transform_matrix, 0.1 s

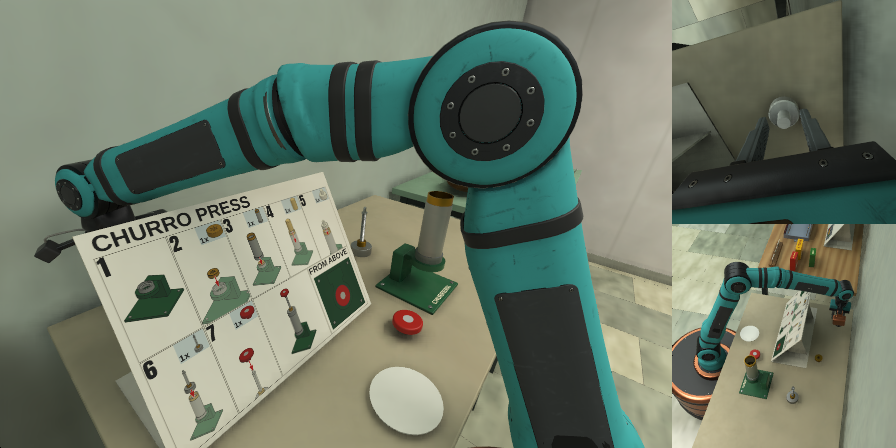R 716 415 43, 0 -1 -100, 98 21 0, 44. Base. Camera 122 420 435, 70 -58 -41, -62 -79 5
matrix: -0.207 0.978 -0.003 0.716 0.978 0.206 -0.005 0.415 -0.005 -0.004 -1.000 0.043; gripper: 0.044
base: 0.000 0.000 0.000

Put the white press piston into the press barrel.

matrix: -0.207 0.978 -0.006 0.716 0.978 0.207 0.002 0.415 0.003 -0.005 -1.000 0.044; gripper: 0.004
